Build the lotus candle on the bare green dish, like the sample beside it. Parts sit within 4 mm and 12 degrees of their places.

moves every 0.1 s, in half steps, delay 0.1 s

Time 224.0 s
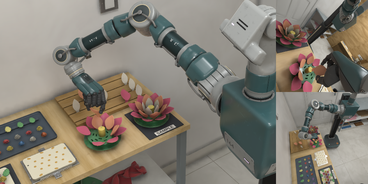C535 R453725547499598481591493460023t515520624i515573626m507545564r490542557l478541552e502644562

R524498465498424499500
R524498465499426497500
R524498465501430498500
R522500470501438498500
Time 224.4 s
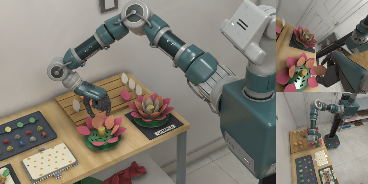C535 R458725539511598484599492515023t515520624i515573626m507545564r490542557l478541552e497639554

R519504478501452498500
R514506484500468500500
R508508492500482500500
R506506496500492500500
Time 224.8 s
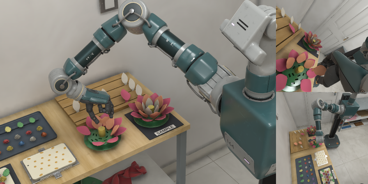C535 R461726536516598488591491541023t515520624i515573626m507545564r490542557l478541552e495636551

hold
hold
R503498499
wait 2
R503502499
